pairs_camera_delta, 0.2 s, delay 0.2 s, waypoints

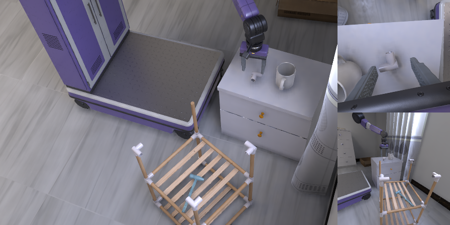R 369 -190 1906, 13 55 82, -94 -19 27, 71. Camera 2018, -13 -56 -82

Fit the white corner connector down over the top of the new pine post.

position x=+16 y=+0 z=+4 rotation rx=-0.3 ry=-0.9 rz=-1.4
